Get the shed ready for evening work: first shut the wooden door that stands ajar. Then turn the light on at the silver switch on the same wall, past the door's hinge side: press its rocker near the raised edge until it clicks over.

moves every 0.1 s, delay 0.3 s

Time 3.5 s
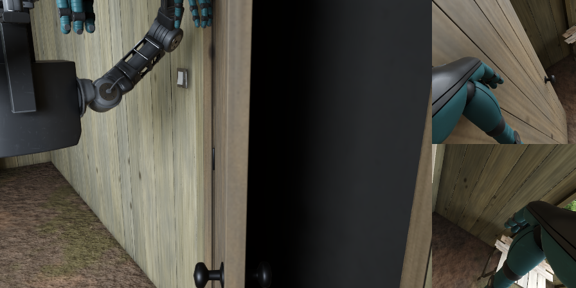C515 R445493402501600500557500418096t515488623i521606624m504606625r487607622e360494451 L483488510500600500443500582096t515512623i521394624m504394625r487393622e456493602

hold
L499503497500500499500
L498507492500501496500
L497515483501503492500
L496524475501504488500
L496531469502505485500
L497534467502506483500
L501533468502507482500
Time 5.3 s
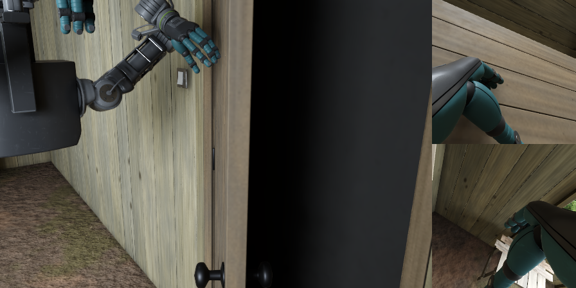C515 R445493402501600500557500418096t515488623i521606624m504606625r487607622e360494451 L495515485560580500469523592096t515512623i521394624m504394625r492395622e460494598

L537502502500491494500r496497499
L535502503500492494500r498499500
L534502504500492494500r499501500
L534502505500493494500
L534503506500493494500
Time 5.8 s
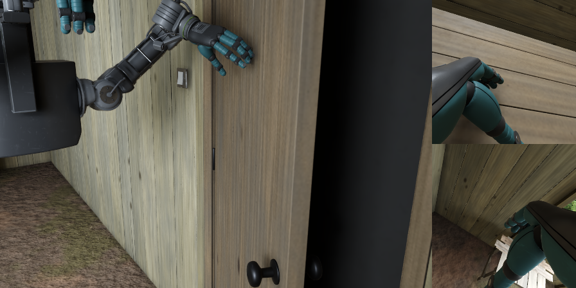C515 R445493402501600500557500418096t515488623i521606624m504606625r487607622e360494451 L516516486568573510459527587096t515512623i521394624m504394625r487392621e461491593

L534503508500492494500
L534503508500492493500
L534503510500492493500
L533502510500492494500
L532502511500493494500e504499491
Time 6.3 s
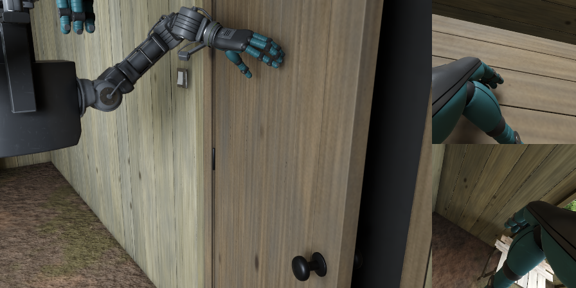C515 R445493402501600500557500418096t515488623i521606624m504606625r487607622e360494451 L532517489573565519451531582096t515512623i521394624m504394625r488393621e463491589

L530502511500493494500
L527502511500494495500
L525502511500494495500
L522502510501495495500
L519502509501495496500
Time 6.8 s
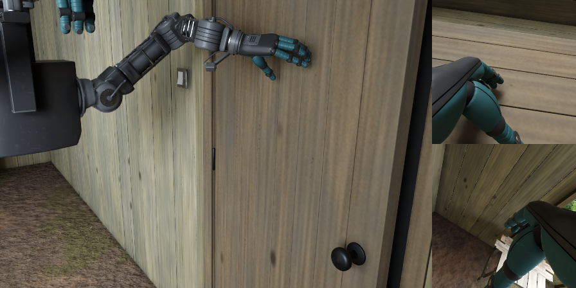C515 R445493402501600500557500418096t515488623i521606624m504606625r487607622e360494451 L549518495577557529445537575096t515512623i521394624m504394625r487394622e466491585

L516502508500496497500
L513501507500497497500
L511501506500498498500
L508501505
L506501505500499500500
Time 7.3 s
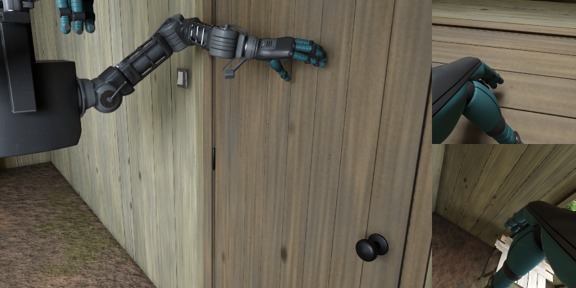C515 R445493402501600500557500418096t515488623i521606624m504606625r487607622e360494451 L561519500578551537441541570096t515512623i521394624m504394625r487394622e469493582

hold
L505501504
hold
Lr496499501
L500501501500499501500
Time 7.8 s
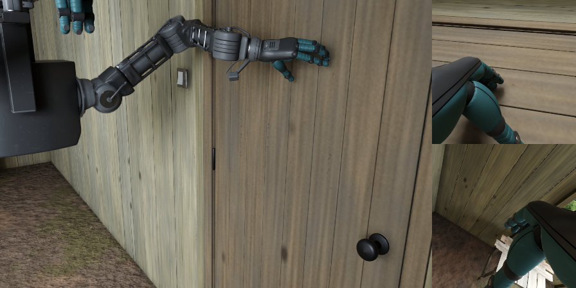C515 R445493402501600500557500418096t515488623i521606624m504606625r487607622e360494451 L562518501580549536442542570096t515512623i521394624m504394625r490394621e469494582

L493501496500500500500
L482501490500502498500r496499500
L469504486501504497500r499500500e494495503
L459509487502505497500r501501500e493495506
L454512489502505496500r502501500e493497509
L455513492501505496500e495499509
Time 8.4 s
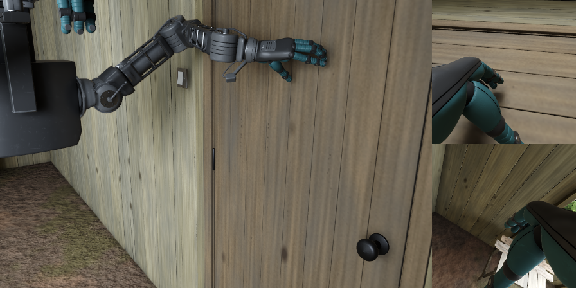C515 R445493402501600500557500418096t515488623i521606624m504606625r487607622e360494451 L559519499581547535444543571096t515512623i521394624m504394625r486393622e469493583

L461512496501505496500e495499508
L471509498501503497500e497499506
L482507499501502499500e498500502
L491504499501501500500
L497501500
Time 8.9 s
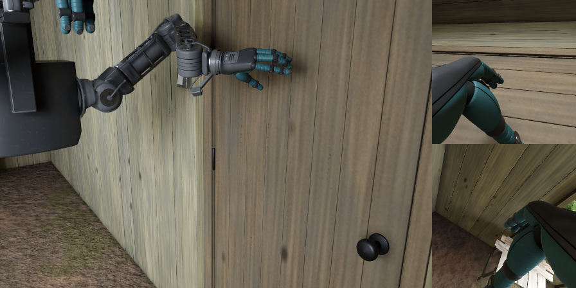C515 R445493402501600500557500418096t515488623i521606624m504606625r487607622e360494451 L536524494587540528455545577096t515512623i521394624m504394625r487393622e465492587

hold
hold
hold
B496500500
B490500500
B483500501
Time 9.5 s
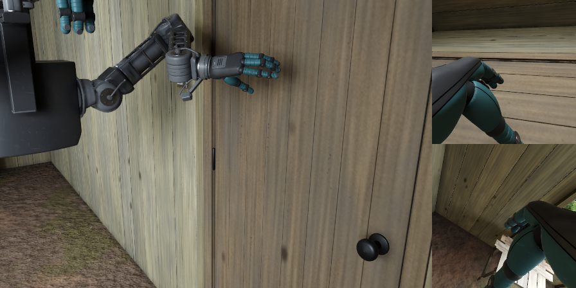C515 R445493402501600500557500418096t515488623i521606624m504606625r487607622e360494451 L531526494588538527457544579096t515512623i521394624m504394625r487393622e465492587

B477500501
B471500501
B465500501
B459501502
B453501502
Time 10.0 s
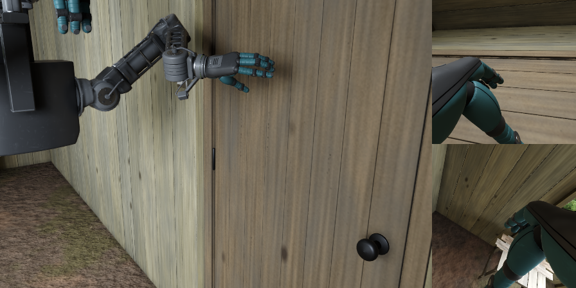C515 R442493407501600500557500418096t515488623i521606624m504606625r487607622e357494457 L528526499588538527457544579096t515512623i521394624m504394625r487393622e461492593

B449500502
B444500502
B440501502
B436501502
B434501503
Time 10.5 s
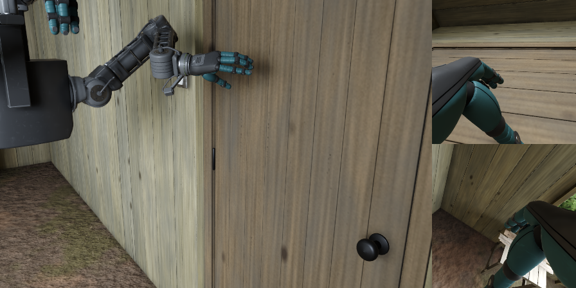C515 R430493427501600500557500418096t515488623i521606624m504606625r487607622e345494476 L515526519588538527456544578096t515512623i521394624m504394625r487393622e448492613

B431501503
B429501503
B427502503
B427502503
B427502502
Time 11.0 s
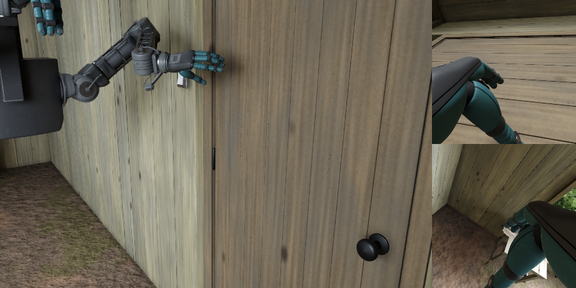C515 R411493457501600500558500419096t515488623i521606624m504606625r487607622e326494504 L496526550588538528456544578096t515512623i521394624m504394625r487393622e428492642

B427502502
B428502503
B429502503
B431502503
B434502502
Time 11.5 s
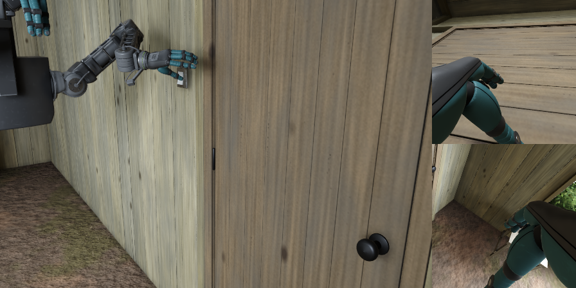C515 R390493490501600500559500419096t515488623i521606624m504606625r487607622e304494537 L474526584588538529455544577096t515512623i521394624m504394625r487393622e405492676

B438503502
B442503502
B446502502
B450502502
B455502502
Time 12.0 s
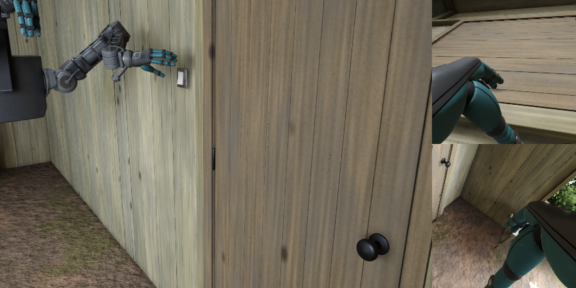C515 R371493522501600500560500420096t515488623i521606624m504606625r487607622e285494568 L453526616587539530454544577096t515512623i521394624m504394625r487393622e384492708

B461501502
B467501501
B473502501
B479502501
B486500501
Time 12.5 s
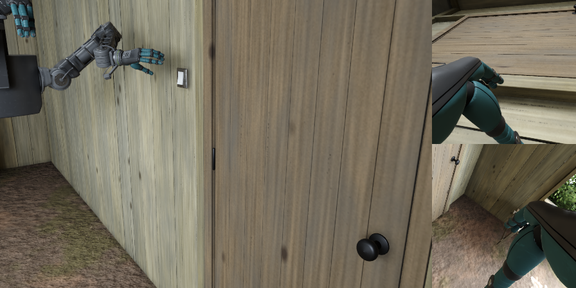C515 R356493545501600500560500420096t515488623i521606624m504606625r487607622e269494592 L438526641587539531453544577096t515512623i521394624m504394625r487393622e367492733

B492500500
hold
hold
hold
hold
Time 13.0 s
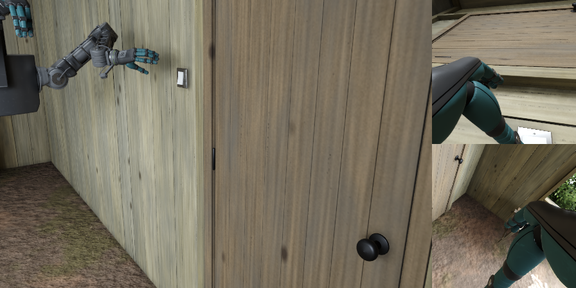C515 R352493553501600500560500420096t515488623i521606624m504606625r487607622e265494598 L433526648587539531453544577096t515512623i521394624m504394625r487393622e363492739

hold
hold
Lt514492502i501494498m500498500
Lt545465498i502482491m500486497r500493497
Lt558435481i504473484m500473492r498482492
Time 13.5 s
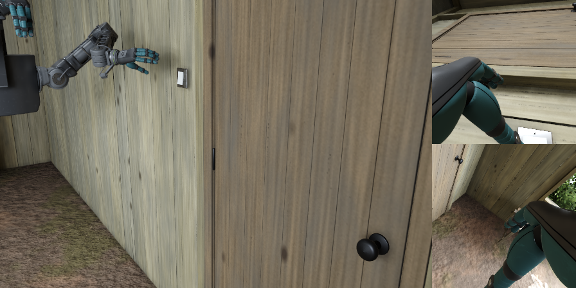C515 R352493552501600500560500420096t515488623i521606624m504606625r487607622e265494598 L434526648587538531453544577096t515512623i521394624m504394625r487393622e363492739

Lt539415461i504471478m500463483r497475487
Lt500420454i503482484m500474486r496473482
Lt481449469m500486489r497484488
Lt482478487m500493492
Lt491496500i501503503m500502501r500500499
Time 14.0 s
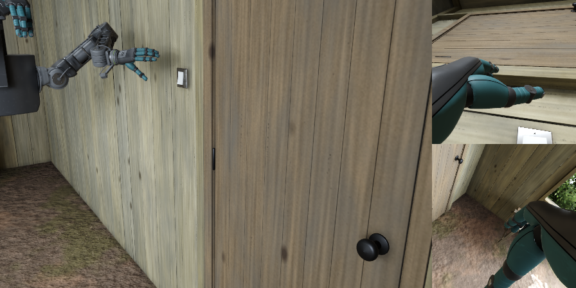C515 R352493552501600500560500420096t515488623i521606624m504606625r487607622e265494598 L434526648587538531453544577068t578449606i525367608m504364617r486375614e363492739

Lt494506509i502511510m501545521r501522514
Lt489513515i502523517m501596505r504575514
Lt481518515i502525516m501598457r507598475
Lt480514509i501518510m501556439r506571442
Lt486509503i500508504r503524446
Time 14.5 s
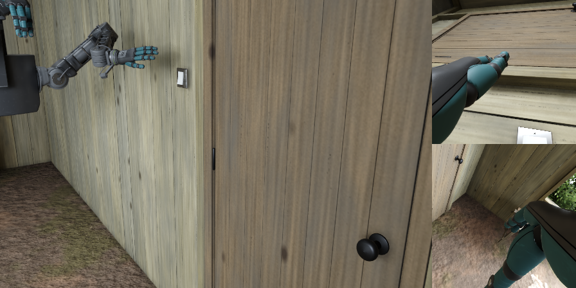C515 R352493553501600500560500420096t515488623i521606624m504606625r487607622e265494598 L434526648587538531453544577022t558401579i527364605m504364616r483366607e363492739

Lt493503499i500503502
Lt497503502m500500496
Lt500503501
L500504504500499500500
L500510509501497500500t500501500
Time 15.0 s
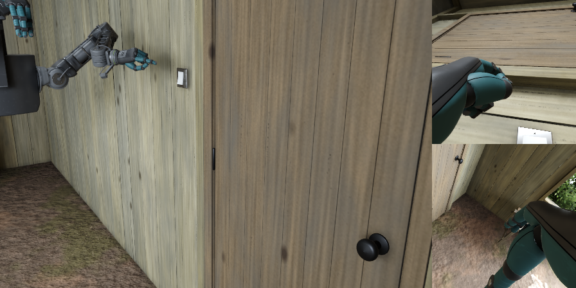C515 R352493552501600500560500420096t515488623i521606624m504606625r487607622e265494598 L434526648587538531453544577000t533419593i529389621m506460566r490463560e363492739

L501519519503493500500
L503526527504489500500
L506531534504486501500e503502498
L510532537505485501500e505502495
L515528536505484500500e507503493
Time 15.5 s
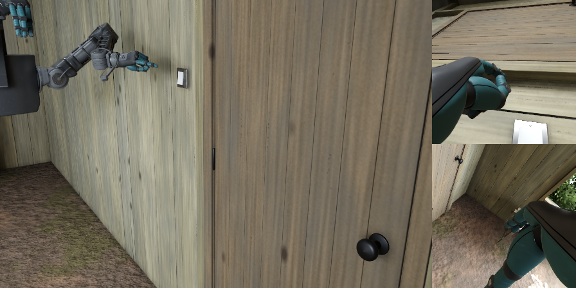C515 R352493552501600500560500420096t515488623i521606624m504606625r487607622e265494598 L434530653585538536449543575000t533422594i529390622m505460564r490462559e363493739

L520522533505484500500e508504491
L521513525504487501500e507503491
L519505517503490501500
L515502511
L512500509501498500500
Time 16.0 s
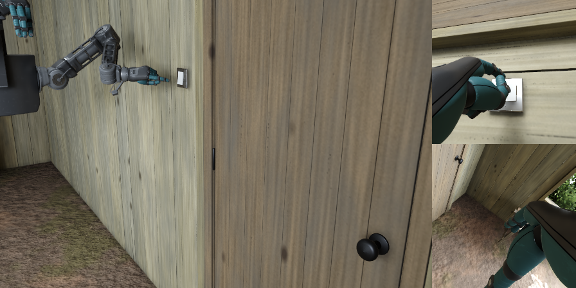C515 R352493552501600500560500420096t515488623i521606624m504606625r487607622e265494598 L440545672572534561430537562000t532422594i529390622m505460564r490462559e366495736

L510499508
L510500507
L510500506i500499499
L509500506
L509500507
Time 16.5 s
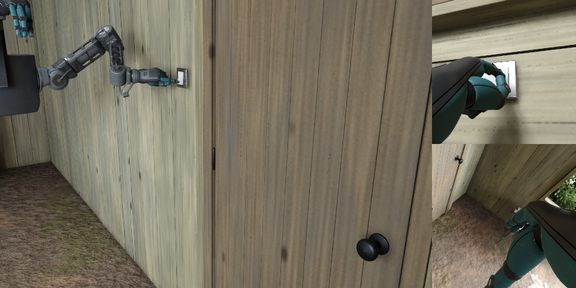C515 R352493553501600500560500420096t515488623i521606624m504606625r487607622e265494598 L448546679566532568425534556000t532422594i529390622m505460564r490462559e368496736

Li498499500
Li497500500
Li496501501
L505499506
L499499500500498500500i495501501
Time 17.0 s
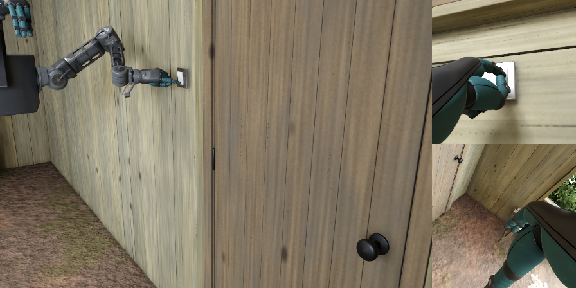C515 R352493552501600500560500420096t515488623i521606624m504606625r487607622e265494598 L449547679568532566427534559000t532422594i531389621m505460564r490462559e368496737

L490499493500499500500e501496493
L476500483i496502501e502494488
L465501475500499500500i501501500e503494484
L464501474500500500500i502500500e504495482
L467500477e503494481
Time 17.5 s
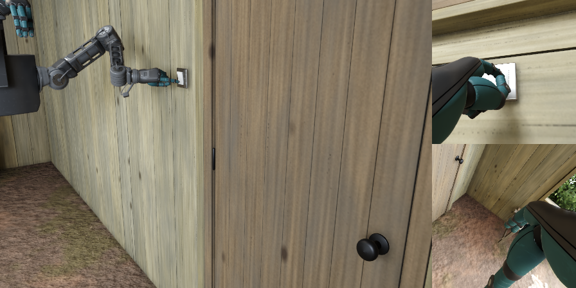C515 R352493553501600500560500420096t515488623i521606624m504606625r487607622e265494598 L447546678568532566427534559000t532422594i527390622m505460564r490462559e367496737

L475500483
L484500489
L492500495
hold
L500500500
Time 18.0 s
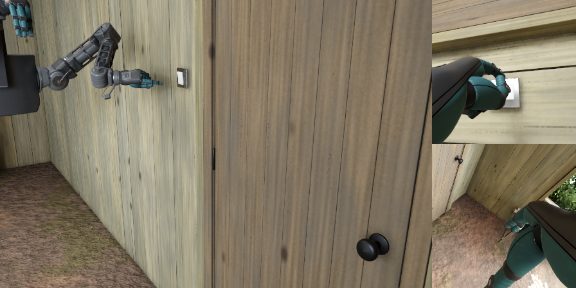C515 R352493552501600500560500420096t515488623i521606624m504606625r487607622e265494598 L429547666568532566427534559000t532422594i528390622m505460564r490462559e369493727

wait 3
Lt500501502
Lt499514515i498501501m500502510r500501504
Lt495541529i496502502m500492537r500503523
Lt489566528i494504502m499464555r498477555
Lt487567514i495504502m496441546r497439556
Lt488549501m498445522r497435534
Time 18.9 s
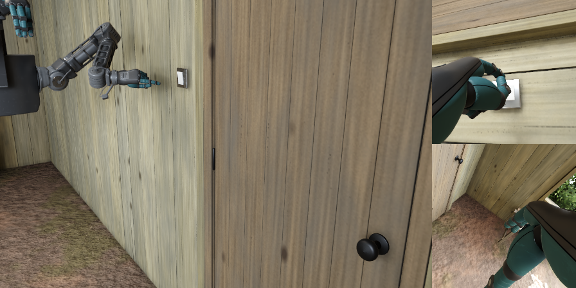C515 R352493553501600500560500420096t515488623i521606624m504606625r487607622e265494598 L429547665568532566427534559000t532430604i527390622m506462571r490464562e369493727

Lt492527496m502473504r499455506
Lt496512497m501486499r500482498
Lr500492498
hold
hold
